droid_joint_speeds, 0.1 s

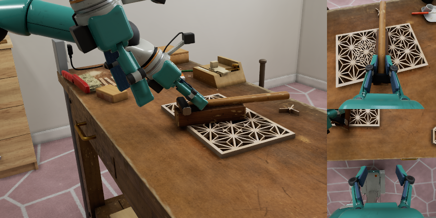R joints -8 24 90 -27 53 19, 573 -207 1042, 31 0 -95, 0 -100 0, 74. L joints -18 74 39 -31 30 15, 794 -40 927, 67 -21 -71, -30 -96 0, 19. Torso joints 529. Camera 403 -681 1209, 39 84 -37, 90 -44 -6

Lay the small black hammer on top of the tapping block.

[0.00, 0.00, 0.00, 0.00, 0.00, 0.00, 0.23, 0.00, 0.00, 0.00, 0.00, 0.00, 0.00, 0.43, 0.000]
